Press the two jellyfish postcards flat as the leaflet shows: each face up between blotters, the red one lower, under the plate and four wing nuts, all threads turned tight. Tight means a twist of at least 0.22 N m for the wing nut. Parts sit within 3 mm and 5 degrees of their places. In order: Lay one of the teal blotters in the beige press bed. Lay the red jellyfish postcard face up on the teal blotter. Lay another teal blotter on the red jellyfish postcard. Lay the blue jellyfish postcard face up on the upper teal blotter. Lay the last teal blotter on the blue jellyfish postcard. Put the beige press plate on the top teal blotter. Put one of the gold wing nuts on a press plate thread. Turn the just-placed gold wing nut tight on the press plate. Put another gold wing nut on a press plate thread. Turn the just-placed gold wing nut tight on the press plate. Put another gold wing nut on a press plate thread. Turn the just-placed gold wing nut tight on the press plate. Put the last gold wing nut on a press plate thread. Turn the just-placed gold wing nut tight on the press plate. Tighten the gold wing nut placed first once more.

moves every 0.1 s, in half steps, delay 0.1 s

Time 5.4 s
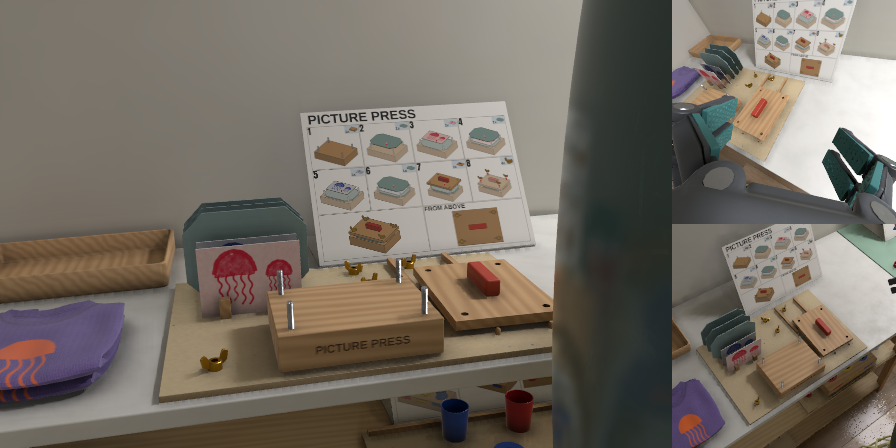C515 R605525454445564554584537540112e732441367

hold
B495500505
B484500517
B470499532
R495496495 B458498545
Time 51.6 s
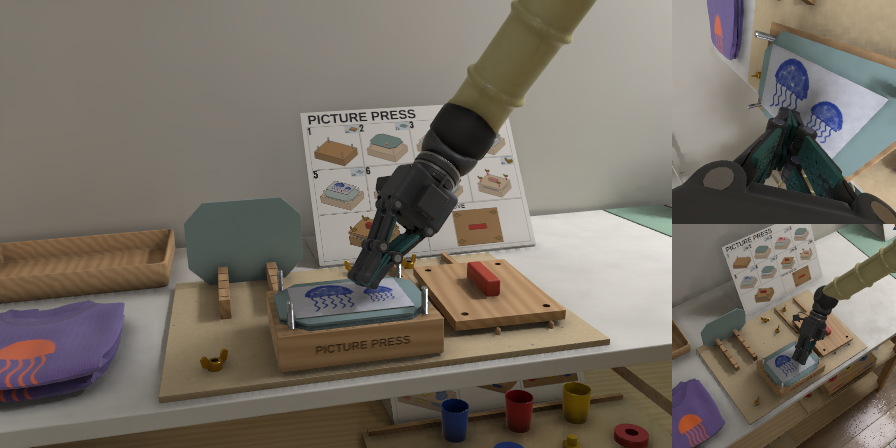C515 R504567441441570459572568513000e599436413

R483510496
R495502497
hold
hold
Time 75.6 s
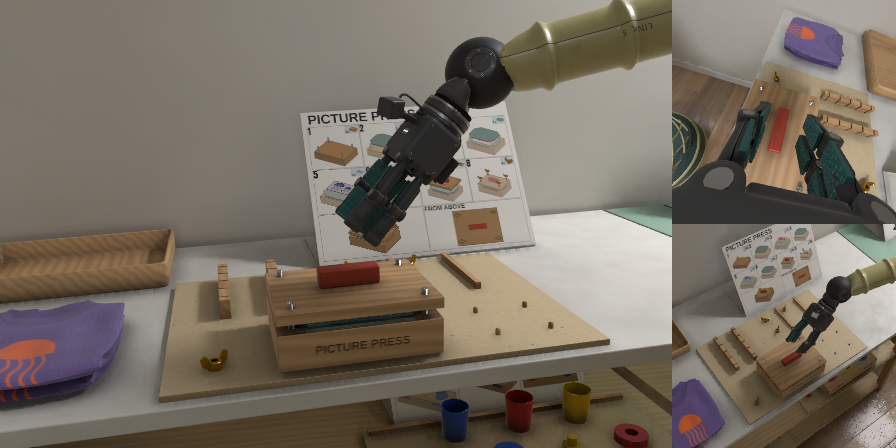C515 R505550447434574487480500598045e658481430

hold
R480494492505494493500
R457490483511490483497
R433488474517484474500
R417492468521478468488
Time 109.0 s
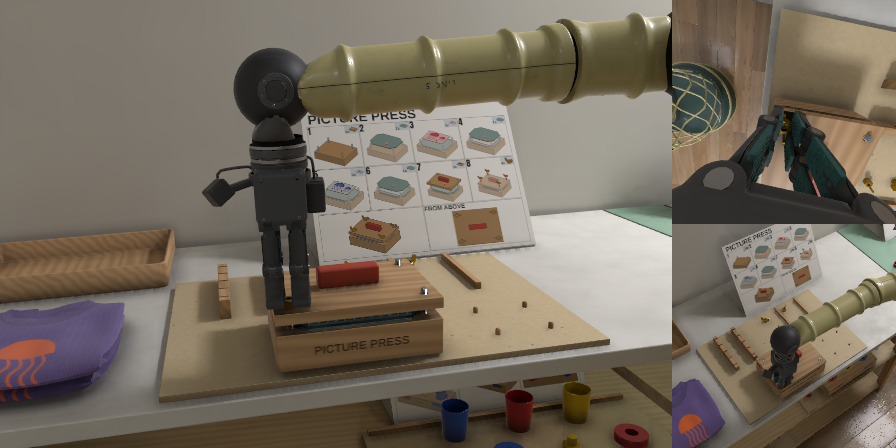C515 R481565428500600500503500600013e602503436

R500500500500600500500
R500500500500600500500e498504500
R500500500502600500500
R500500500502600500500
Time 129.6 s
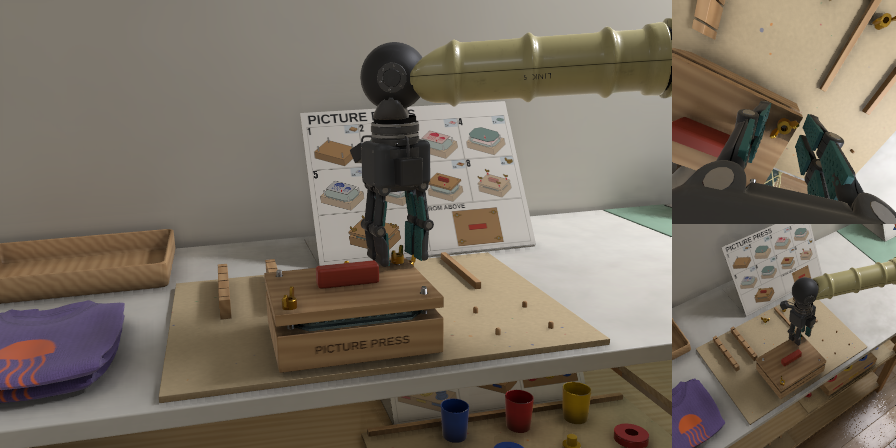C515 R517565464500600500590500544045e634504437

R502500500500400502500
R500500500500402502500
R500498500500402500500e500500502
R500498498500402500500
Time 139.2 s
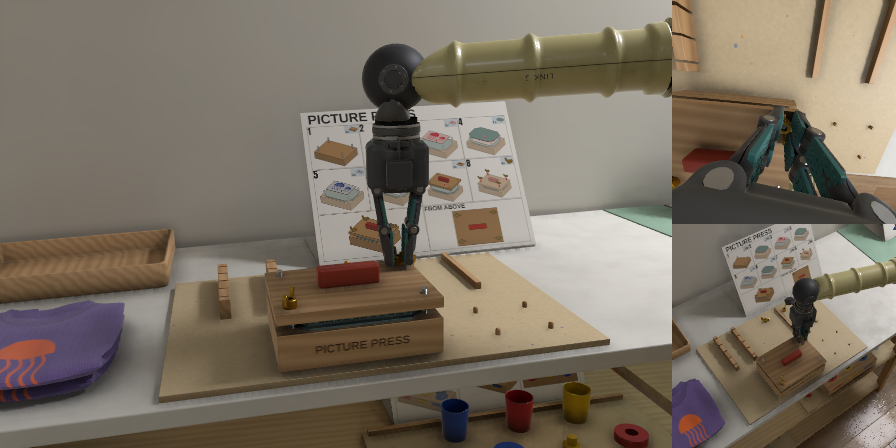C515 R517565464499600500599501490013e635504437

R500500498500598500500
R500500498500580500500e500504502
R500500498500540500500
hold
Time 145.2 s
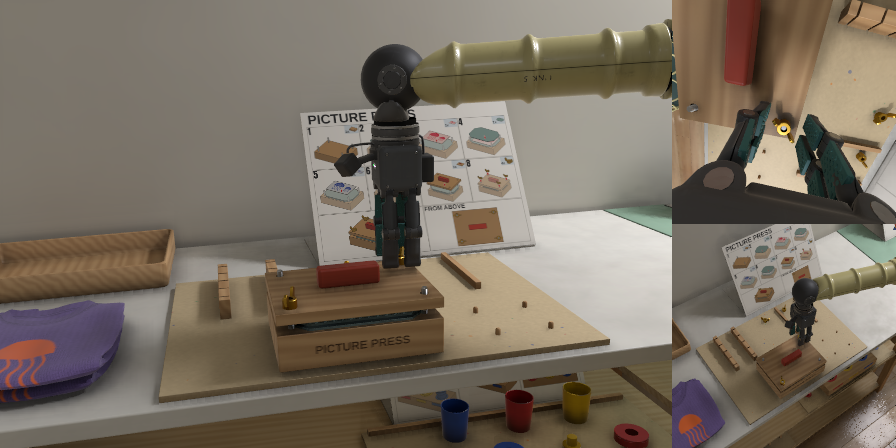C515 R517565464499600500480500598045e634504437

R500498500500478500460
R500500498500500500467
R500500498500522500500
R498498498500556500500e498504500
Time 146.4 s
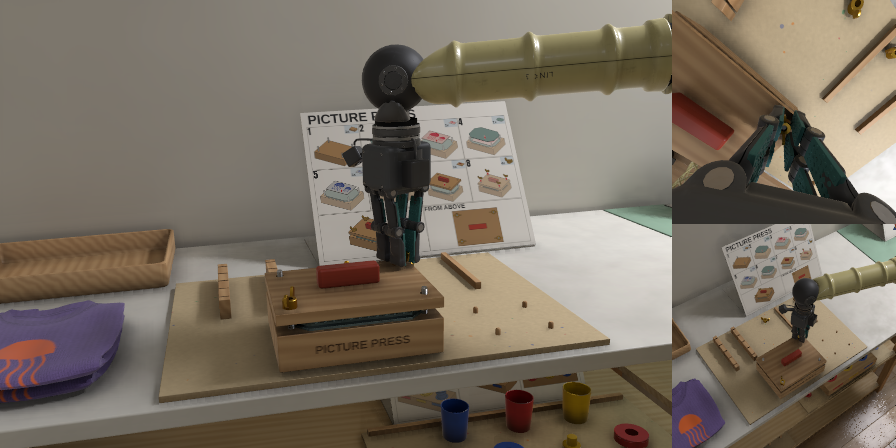C515 R517565464499600500587500550012e635502437

R498500498500598498500
R500500498500598500500
R498500498500598500500
R498500498500590500500
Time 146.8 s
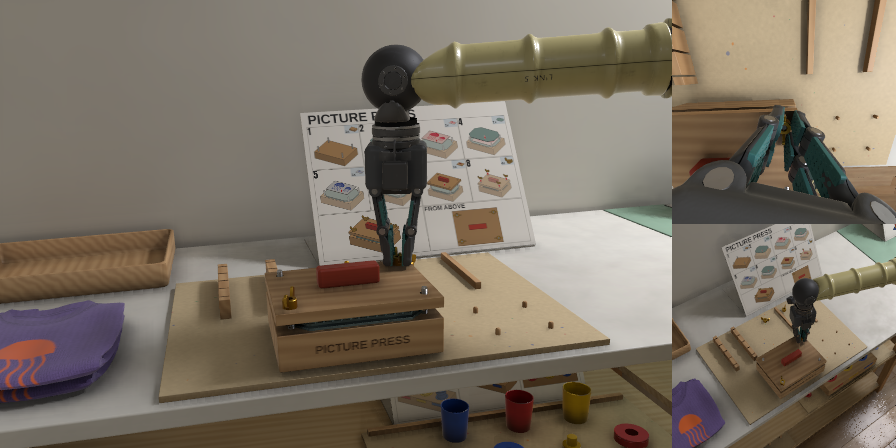C515 R517565464500600500597500477012e635504437

R498500498500576500500
R498500498500550500500e498514502
R498498498500522500500
hold
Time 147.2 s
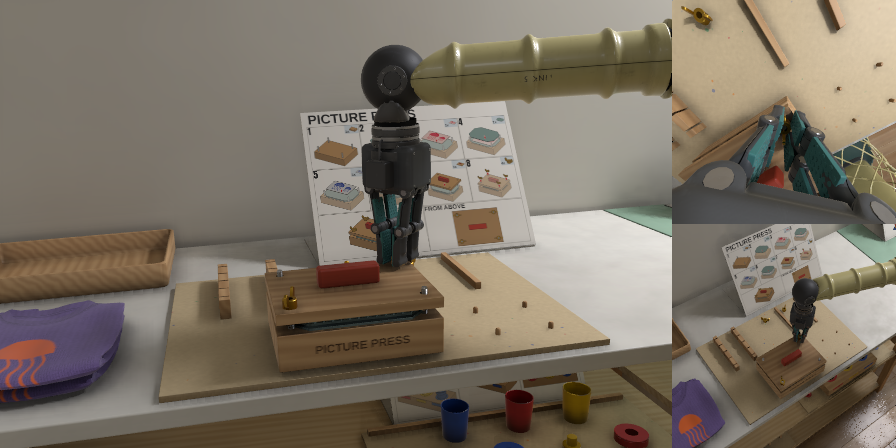C515 R517565464500600500577500436012e634504437

hold
R498498498500504500520
hold
hold
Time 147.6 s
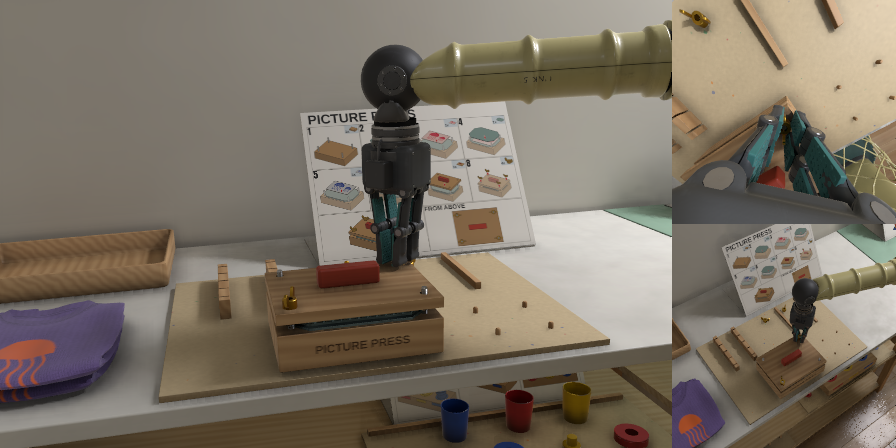C515 R517565464500600500576500435019e634505437

R500500500
R502494500
R500472500
R497452505500494500500
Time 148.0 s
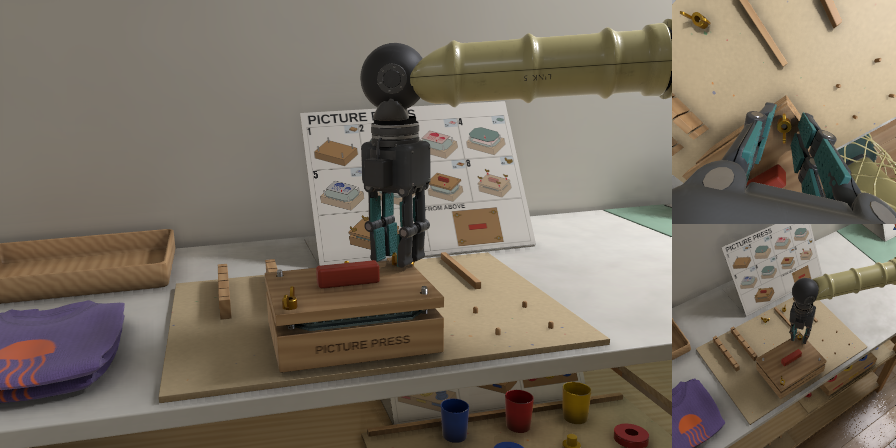C515 R517564464500600500576500434032e634504437

R491452525500474500500
R486470544500454500500
R481500560498438500500e467506501
R477524569500428500500e458520504
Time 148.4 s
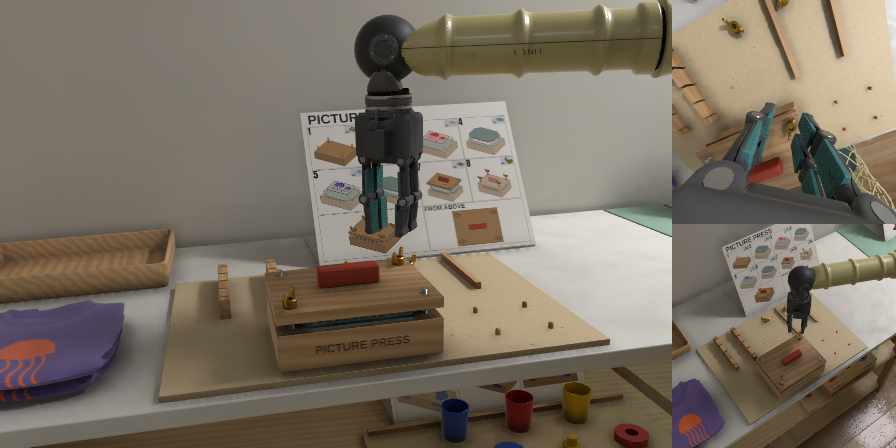C515 R515556471500600500589500455032e631500437

R476534573500424502500e454522504
R476534573502424502500e449518501
R478536573502424500500
R476532575502424502500
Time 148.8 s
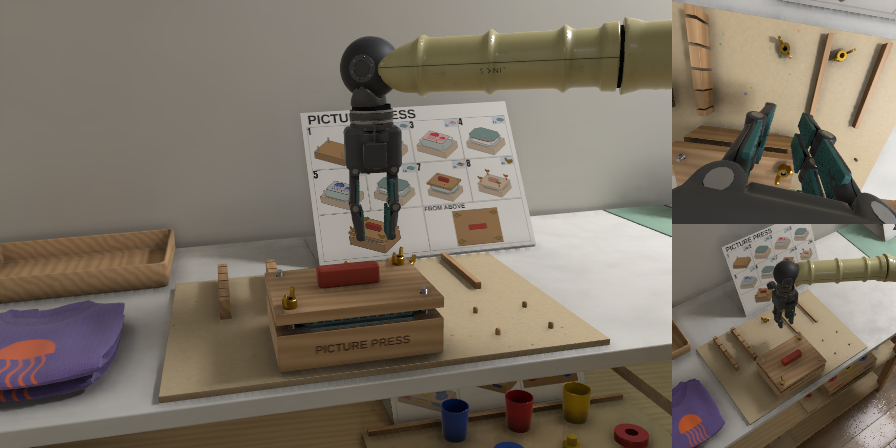C515 R509563487500600499599500511032e621504438

R476530573502424502500
R477530571502426502500
R478530567504432501500
R482532555504442501500
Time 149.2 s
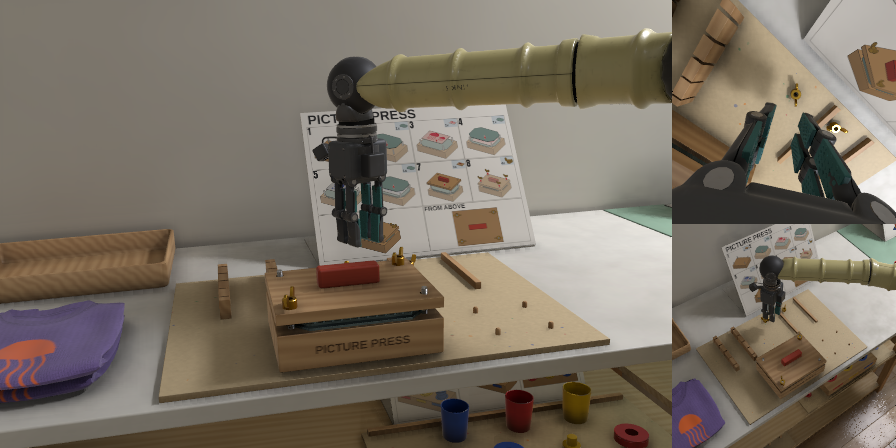C515 R504570503500600498578501563032e606507436

R487538534502462502500
R495538513502484500500
R499524504
hold
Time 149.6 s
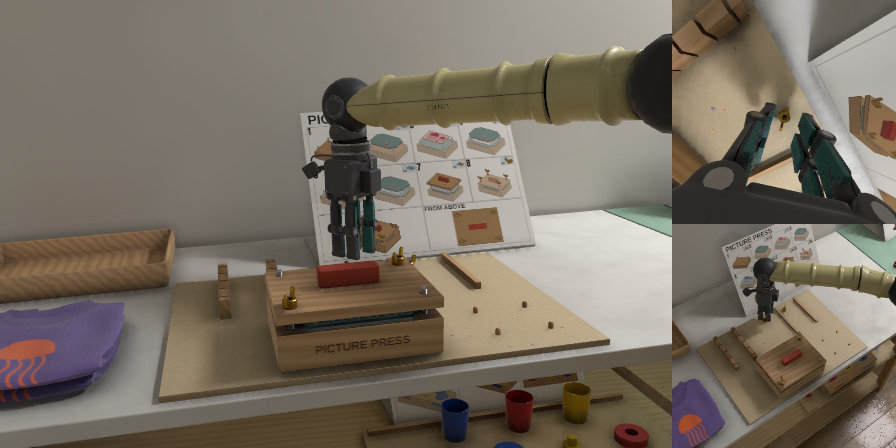C515 R502578510500600499560501580032e596511434

hold
hold
R500514500
R498528500502502500500
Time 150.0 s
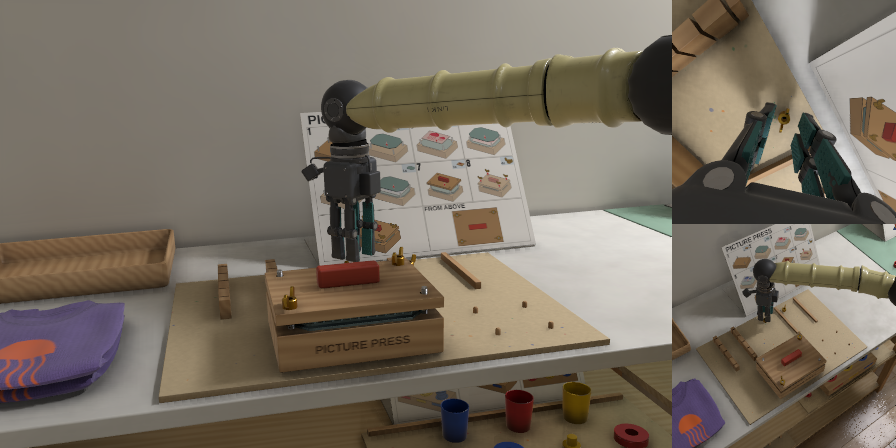C515 R502578510500600500560500580032e596512434

R498532498
R500528500500502502500
R500516500
hold
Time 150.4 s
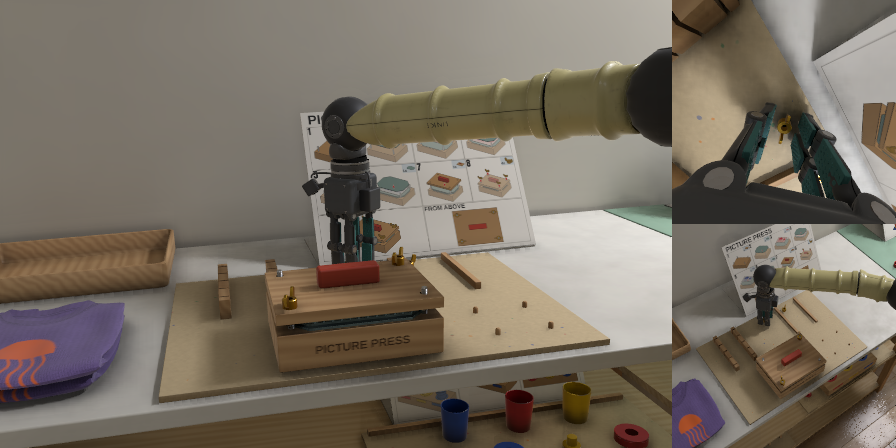C515 R502585510499600500562500579032e595515434

hold
R500498500500500500468
hold
hold
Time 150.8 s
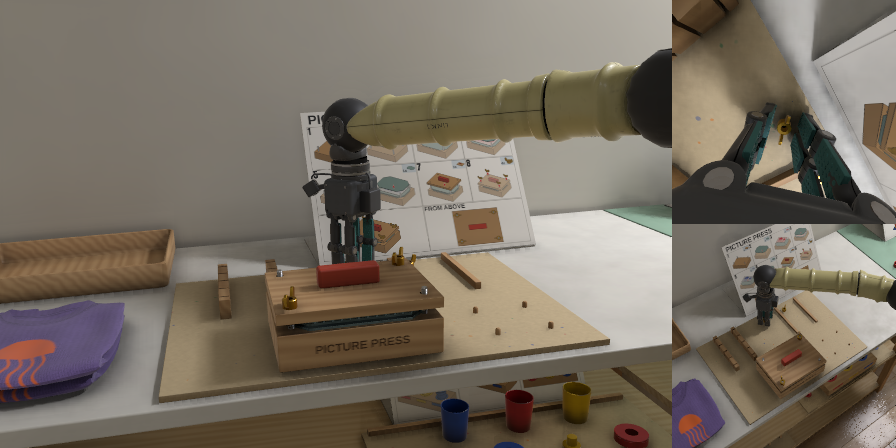C515 R502585510499600500562500579026e595515434

hold
hold
hold
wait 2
R500476498
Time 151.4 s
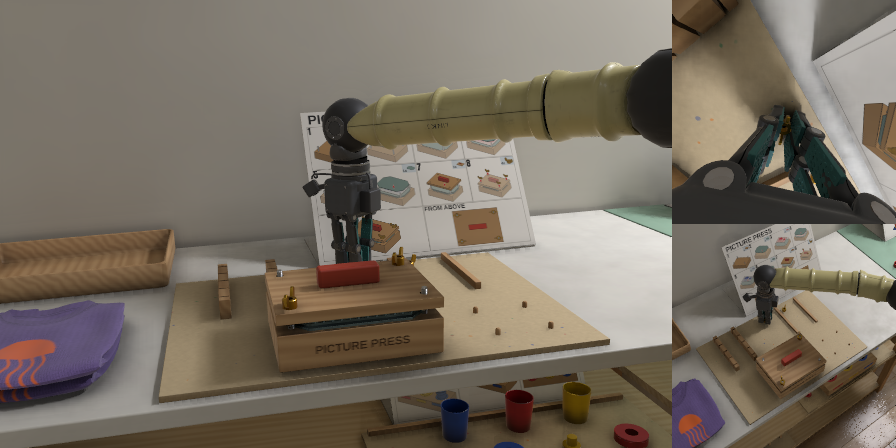C515 R502585510499600500562500579013e595515434

R497454495500494500500
R488452484500472500500
R477468470500448498500
R468476460500428498500e498496498
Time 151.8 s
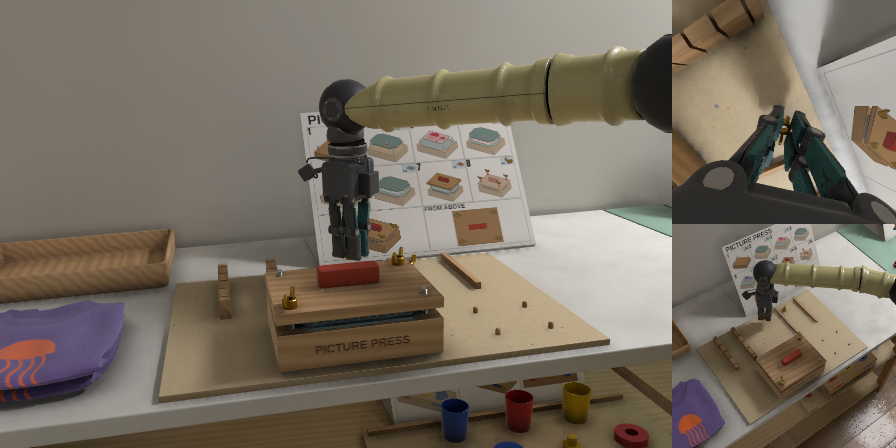C515 R500577507499600500549500587013e596511435

R462478451500414500500e498494500
R461478447500408500500e498490498
R459476448500406500500
R457478448498406500500
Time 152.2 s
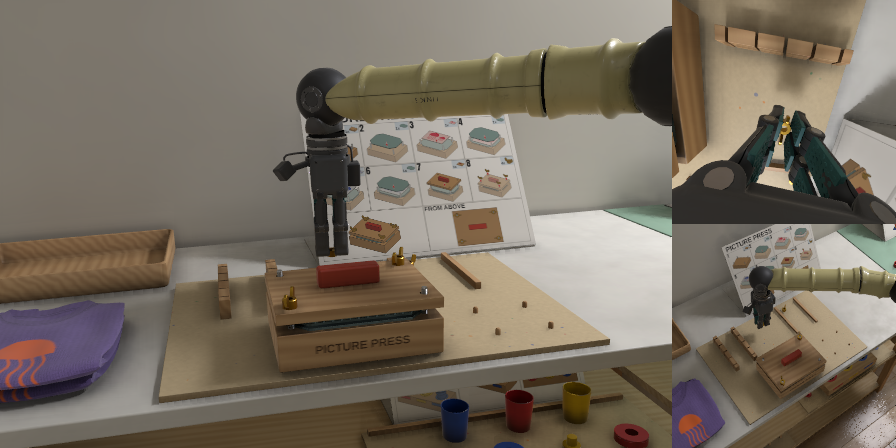C515 R492572497500600501485499599013e596509435

R457480448498404500500
R459478448500404500500
R459478448500404500500
R459478448500404498500
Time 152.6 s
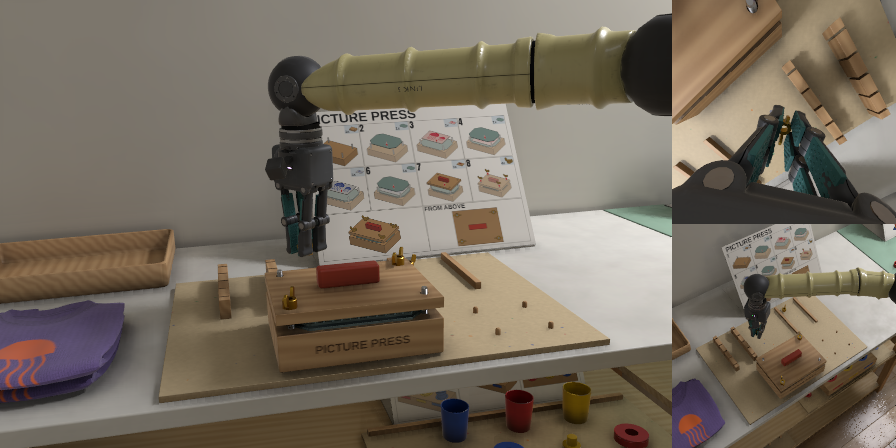C515 R483567485499600501422499563013e593506434

R459478446500406498500
R459478448498408500500e478496495
R462478451498410500500
R465482457500420500500
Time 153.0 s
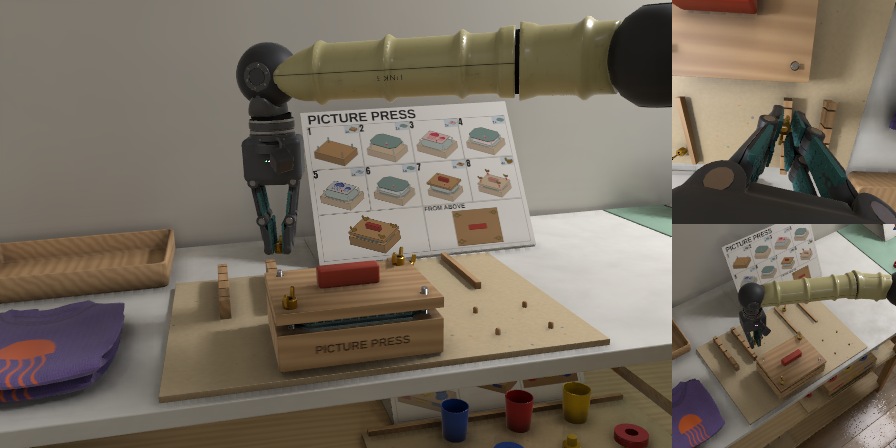C515 R474563473500600500400500496013e588504433

R471482464500434500500
R479488472500450500500
R485492481500466500500
R491496490498482500500
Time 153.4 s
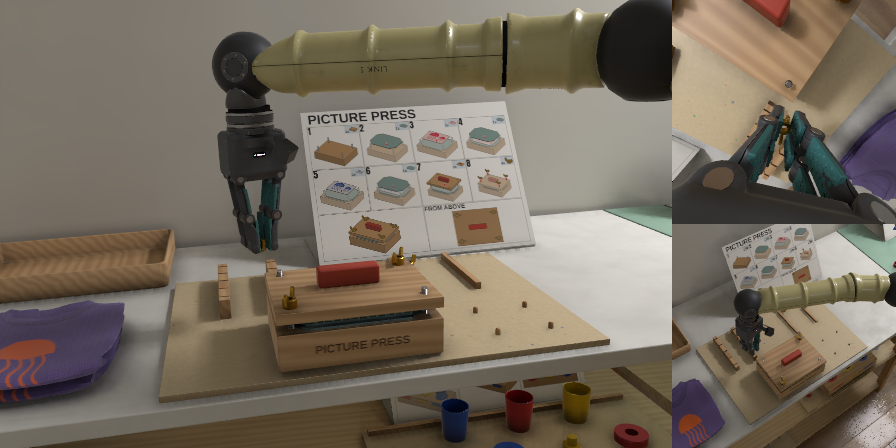C515 R468559466500600501412500452013e584502432

hold
R500498500500500500500
hold
R503500497
R513504485
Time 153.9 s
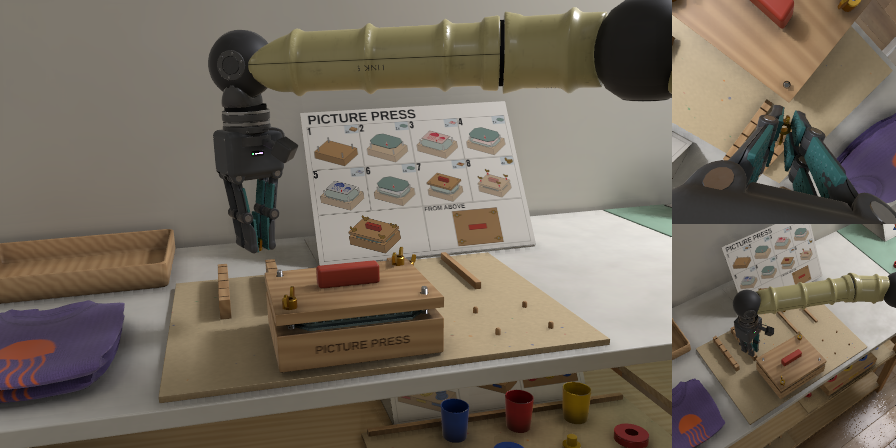C515 R467559465500600500415500447013e583502431

R527508473
R535510465
R535512465
R525516476
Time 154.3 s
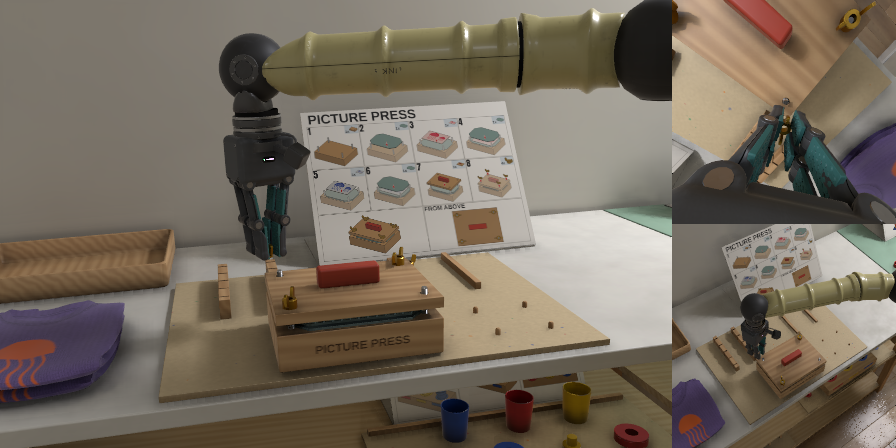C515 R473561460499600501415500447013e591502433

R511518487
R503514495e500514502
R502510498500500498500e500510500
R500508500e500508502
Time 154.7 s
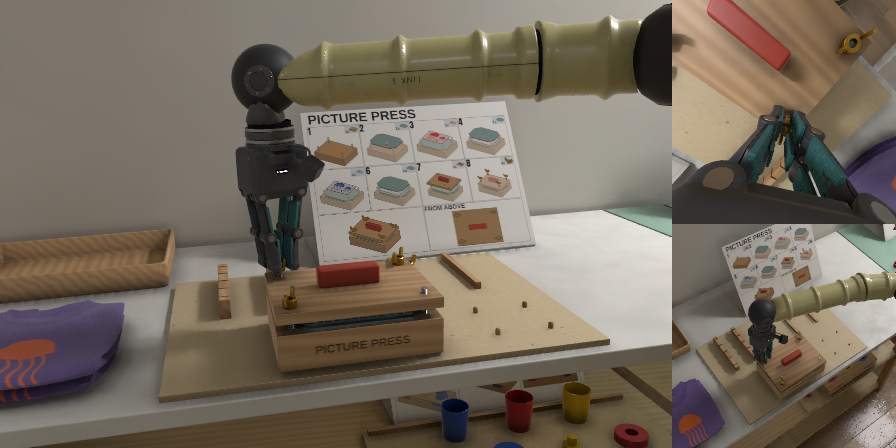C515 R476564457500600500415500448013e595504434

R498508500
hold
hold
R500506502500542500500
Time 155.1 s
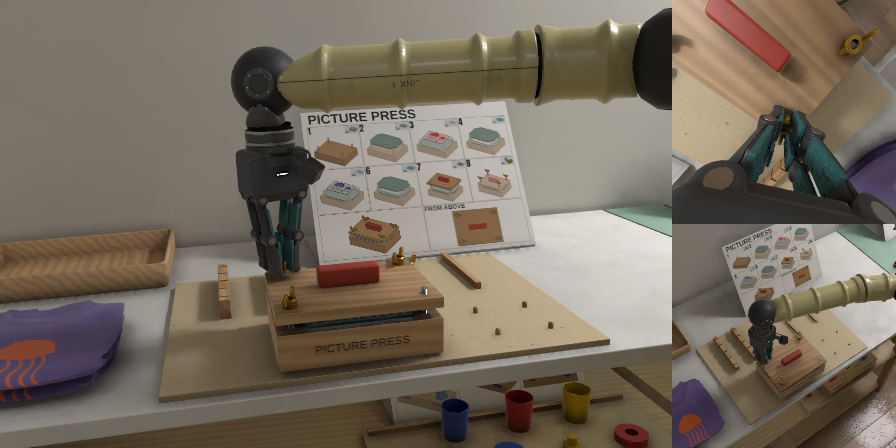C515 R476564456500600500415500447013e594505434

R500506502500586500500
R500506502500602500500
R500506500502602500500
R500506500502604500500
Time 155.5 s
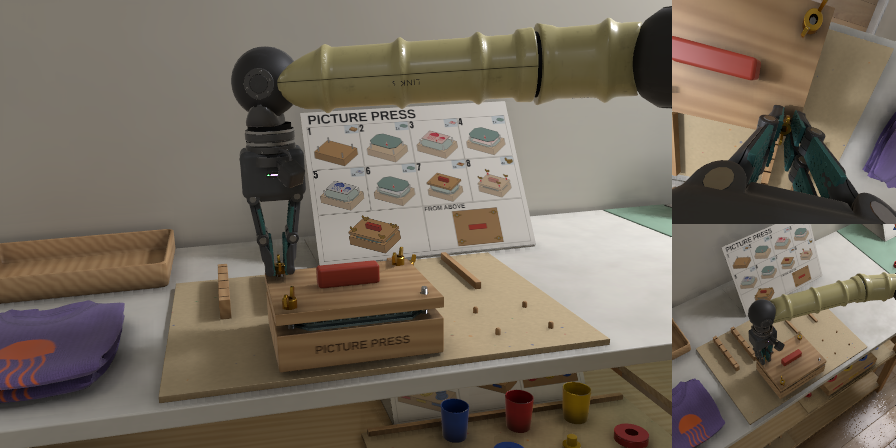C515 R476564456500600500400500496013e595504434

R500506500500604500500
R500506502500604500500
R500506500500602500500
R500506500500602500500
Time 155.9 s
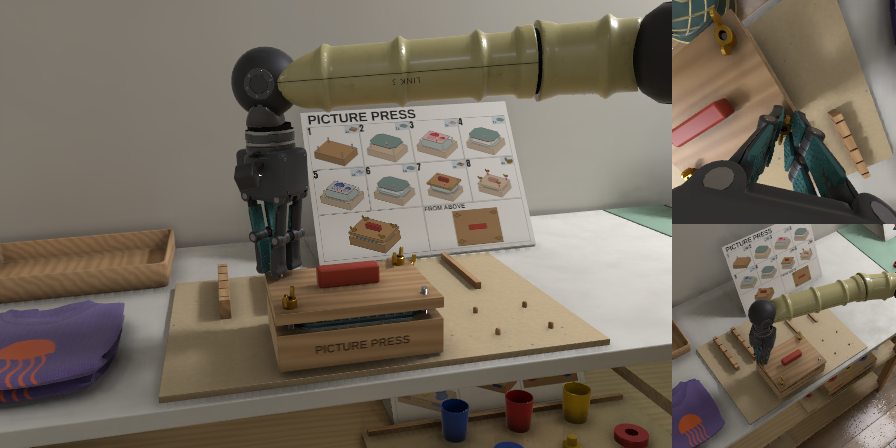C515 R476565456500600500426500568013e595503434

R500506500500602500500
R500506500502604500500
R500506500502602500500
R500506500500602500500
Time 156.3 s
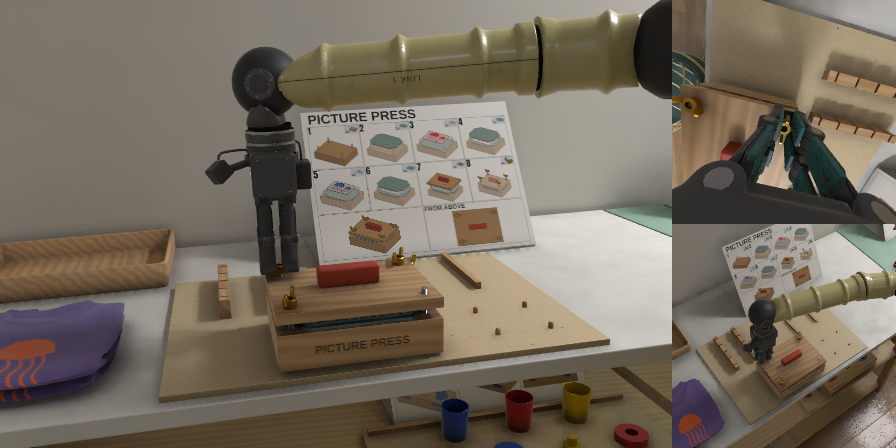C515 R476565456500600500496500600013e595501434

R500506500500604500500
R500504500500604500500
R500500500500604500500
R500498500500602500500
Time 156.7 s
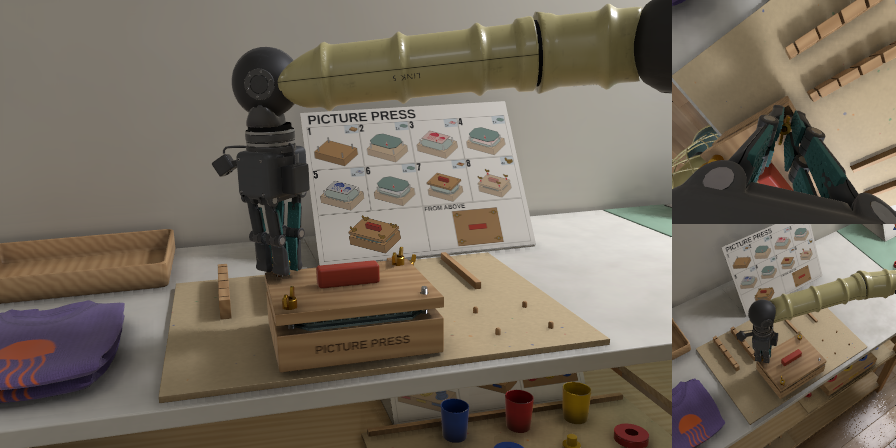C515 R476565456500600500567500574013e595500434

R500496500502602500500e500544502
R500496500502574500500
R500496500500534500500
hold
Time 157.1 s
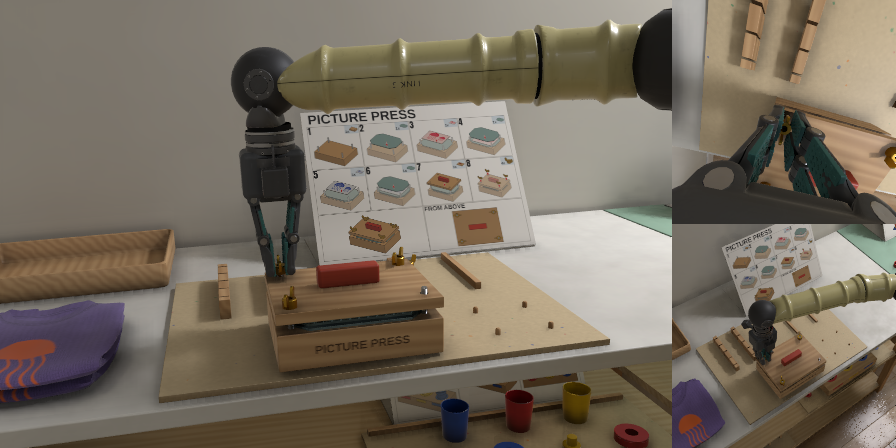C515 R476565456500600501599500514013e595505434

hold
R500500500
hold
hold
hold
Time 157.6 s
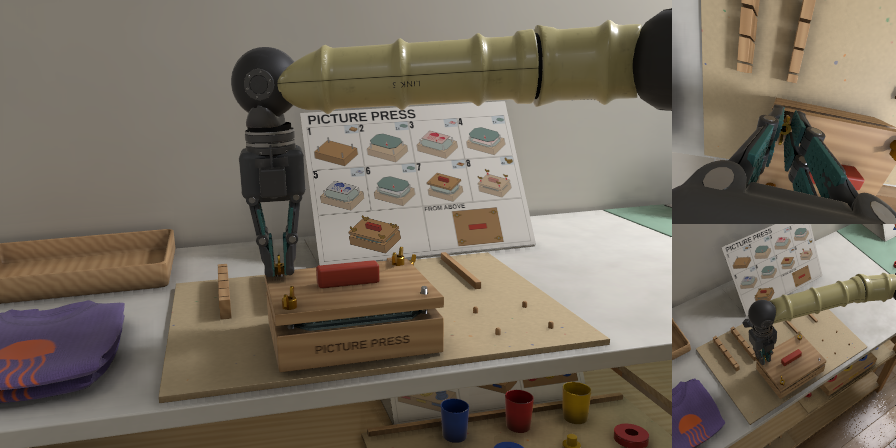C515 R476565457500600501600500510013e595505434

R500498500500496500532
R500496500500486500500
R500496500500452500500
R500498500500416500500
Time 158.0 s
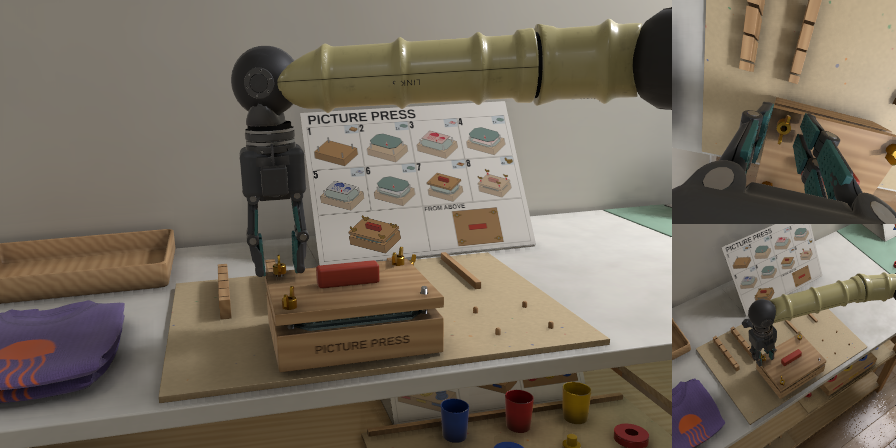C515 R476564457500600501598500520045e595505434

R500500500500400500500
R500500500500400500500e500506502
R500500500500400500500
R500502498500400498500
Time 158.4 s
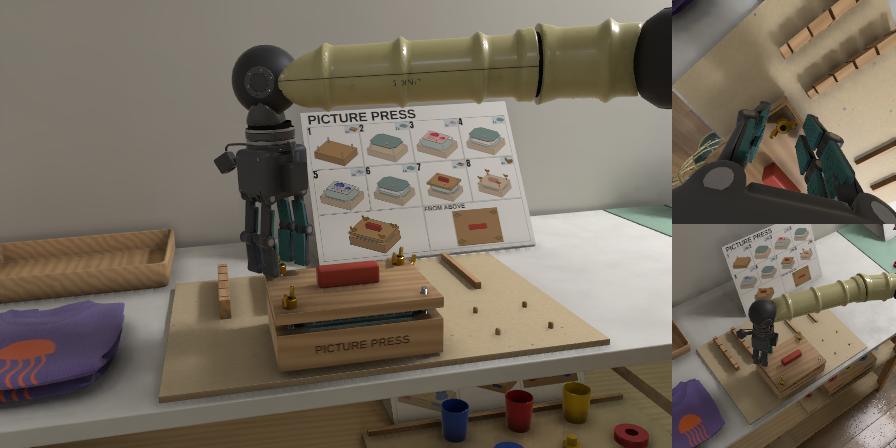C515 R476564457500600501558500581045e595505434

R500500498500398498500
R500500498498398500500
R500500502498400500500e502506502
R500500502500398500500
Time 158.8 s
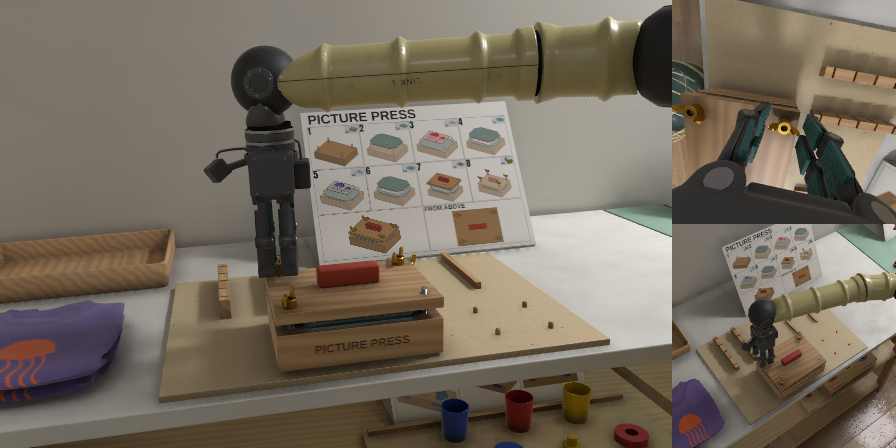C515 R476564456500600500484500599045e595504434

R500500498500398500500
R500498498500404500466
R500500500500438500500
R500500500500472500500
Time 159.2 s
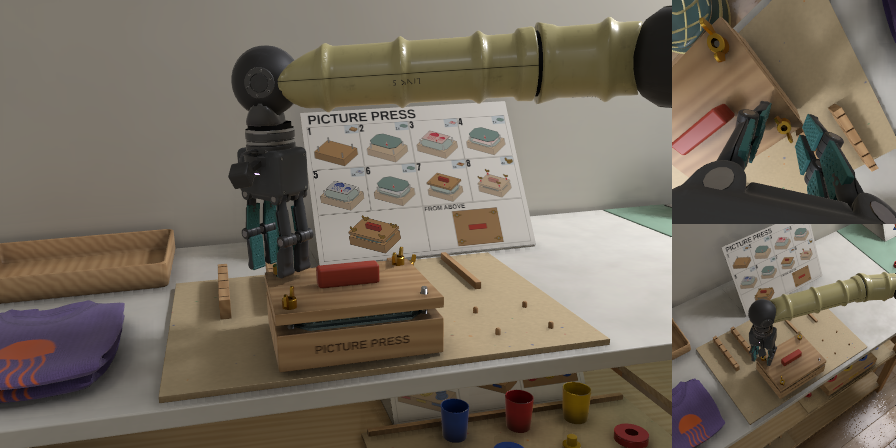C515 R476564457500600501423499563040e595504434

R500500500500496500500
R500500500500514500500e498506500
R500500500500550500500
R500500500500586500500
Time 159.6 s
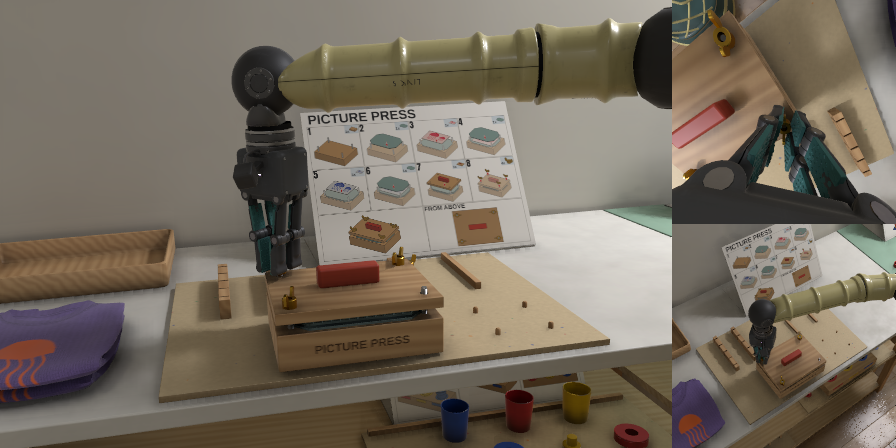C515 R476564457500600500425500566013e595505434

R500500500500600500500e498502500
R500500500500602500500
R500500500500602500500
R500500500502602500500e498502500
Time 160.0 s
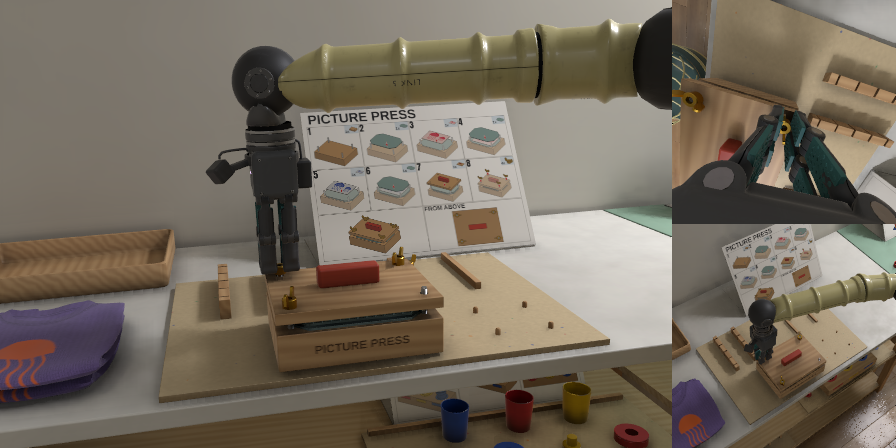C515 R476564457500600500490500600013e595505434

R500500500502600500500
R500500500500600500500
R500500500500602500500
R500500500500602500500e502502502
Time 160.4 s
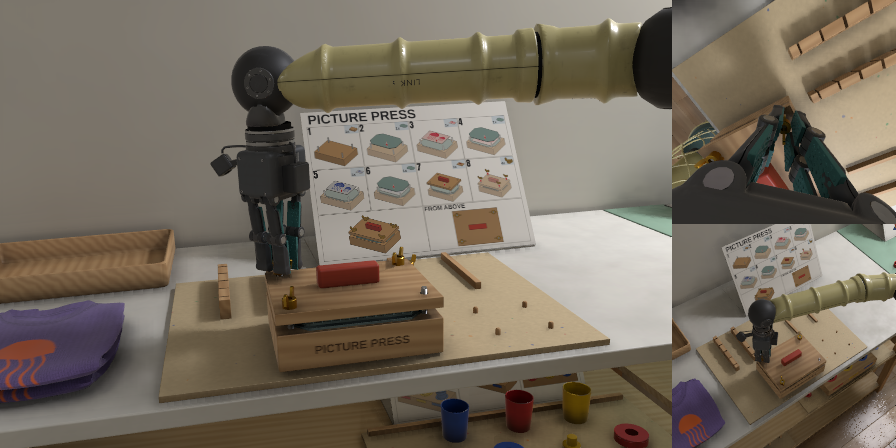C515 R476564457500600500563500578013e595505434

R500500500502602500500
R500500500502600500500
R500500500500602500500e500504502
R500500500500590500500
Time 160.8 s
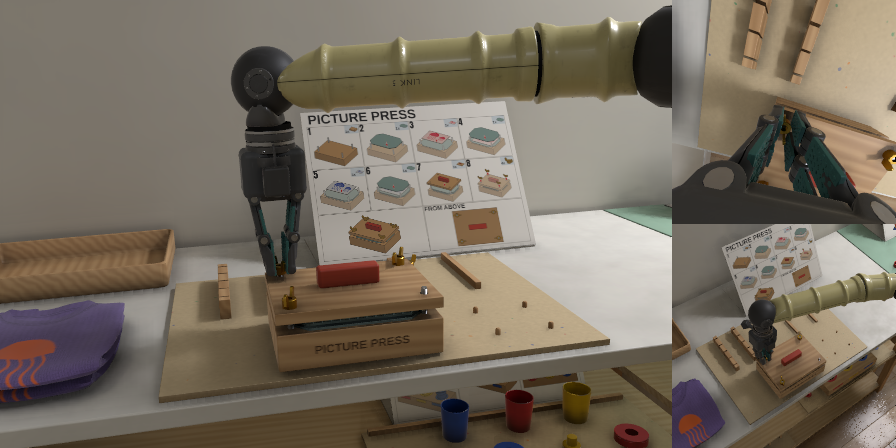C515 R476564457500600500599500511013e595504434

R500500500500550500500
hold
hold
R500500500502496500532
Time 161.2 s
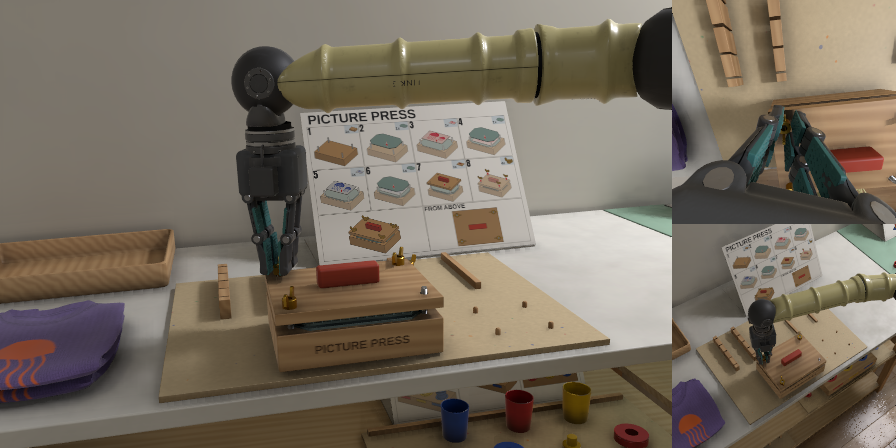C515 R476564457500600500598500479013e595505434

R500500500500486500500
R500500500500454500500
R500500500500418500500
R500498500500404500500e498504500
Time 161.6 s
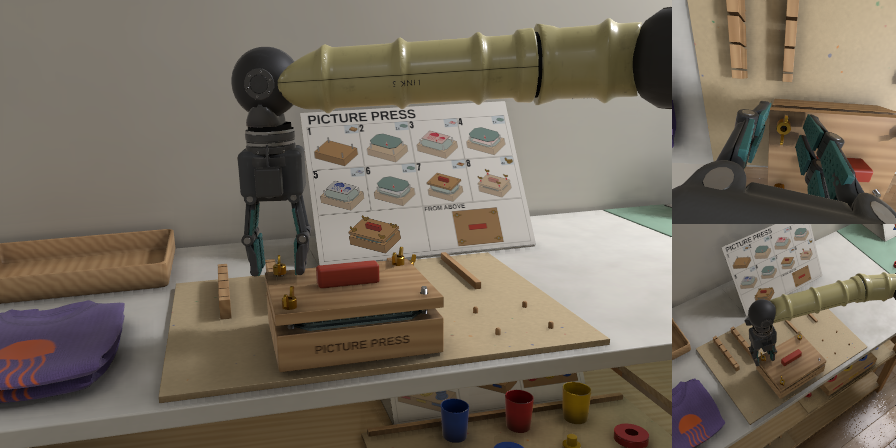C515 R476565457500600501600500505045e595504434

R500500500500402500500
R500500500500402500500
R500498500500400500500
R500500498500402500500
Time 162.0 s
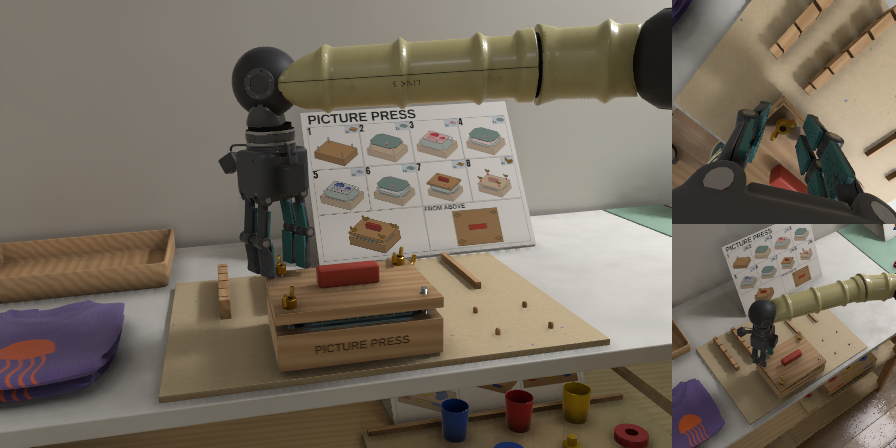C515 R476564457500600501569500572045e595505434

R500500498500402500500
R500500500500402500500
R500498500500402498500e498508500
R500498500500400498500
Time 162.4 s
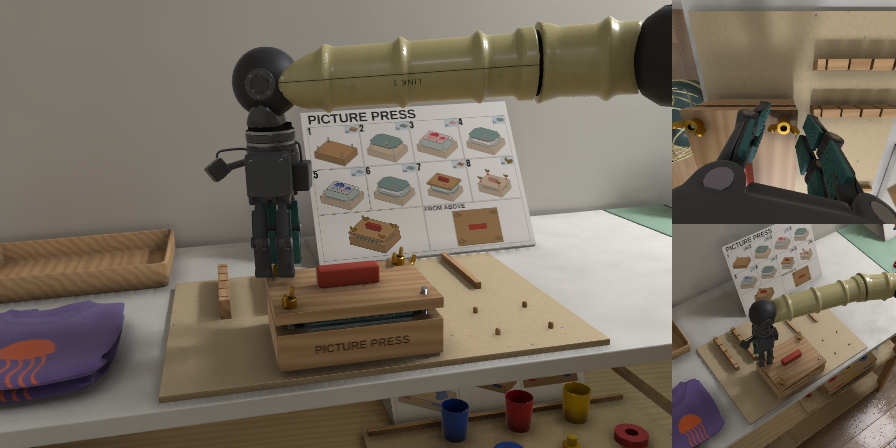C515 R476564457500600501500499600045e595504434

R498502500498402500500
R500500500498402500500
R500500500500414500466
R500500498500446500500
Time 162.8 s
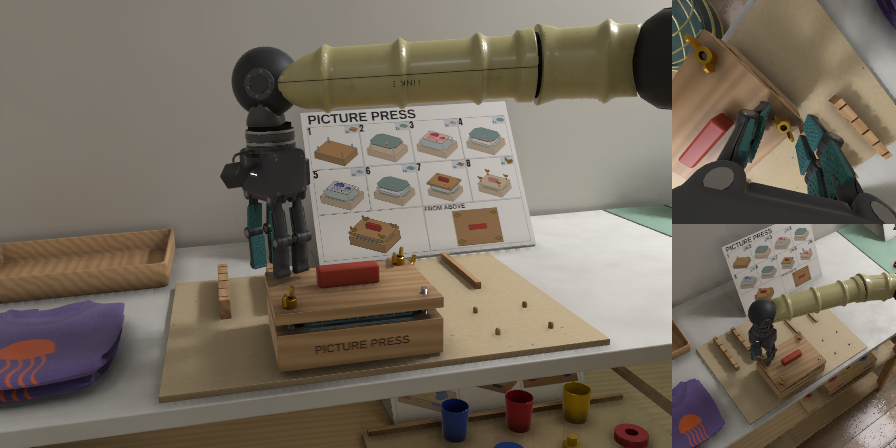C515 R476564457500600500432500573045e595505434

R500500498500478500500
R500498500500500500500
R500500500500522500500
R500500500500558500500e498506500
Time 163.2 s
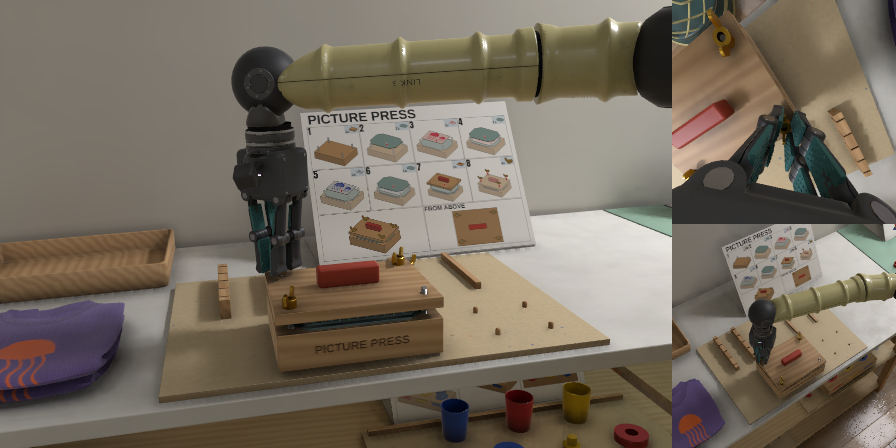C515 R476564457500600500423500564013e595504434

R500500500500588500497
R500500500500600500500
R500500500502602500500e500504502
R500500500502602500500
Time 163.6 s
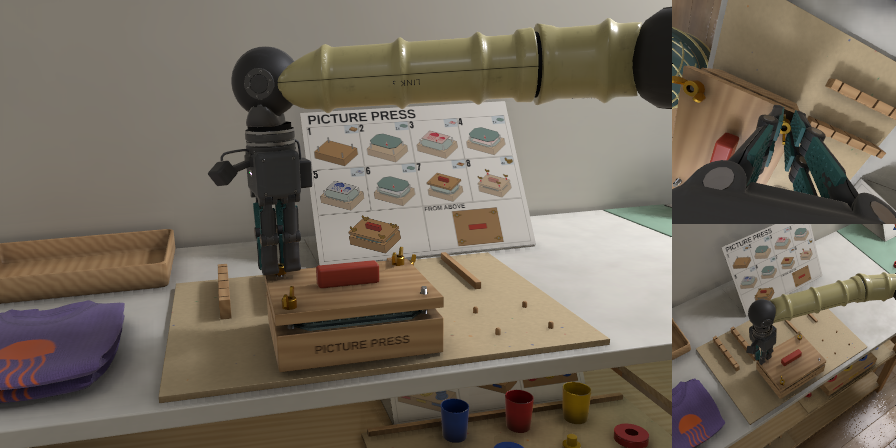C515 R476565457500600500478500598013e595504434

R500500500500600500500
R500500500500600500500
R500500500500602500500
R500500500502602500500e502502502
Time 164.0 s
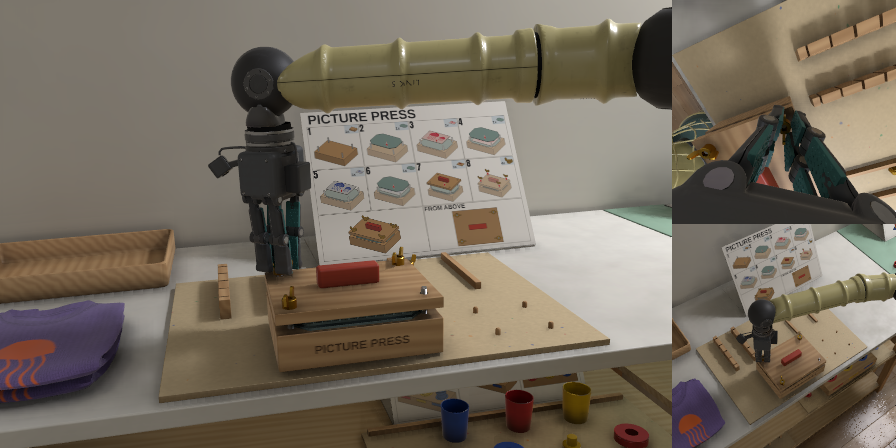C515 R476565457500600500553500585013e595505434

R500500500502602500500
R500500500500600500500
R500500500500600500500e500502502
R500500500502600500500
